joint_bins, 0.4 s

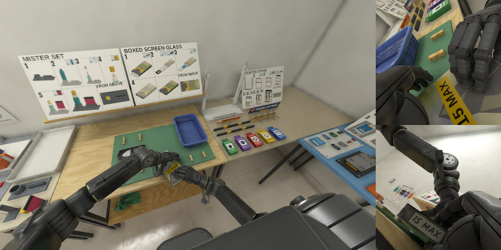R joints -11 16 -16 83 139 -50 -131, 402 -60 20, 53 71 -46, 27 37 89, 20, tips 13 25 103, 18 57 105, 4 58 106, -11 57 102, -23 53 92. L joints 44 23 -73 88 57 -49 -8, 463 -33 25, -5 -2 -100, -41 91 0, 81, tips 13 23 96, 17 -102 97, 3 -101 98, -11 -102 95, -23 -96 79. Torso joints 769. Base. Camera 130 -25 662, 67 -22 -71, -31 -95 0

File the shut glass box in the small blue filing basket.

128 128 128 128 128 128 128 18 128 128 128 128 128 128 128 128 128 128 128 128 128 128 128 132 132 130 138 129 121 133 255 128 128 128 128 128 128 128 128 128 128 128 128 128 128 128 128 128 128 128
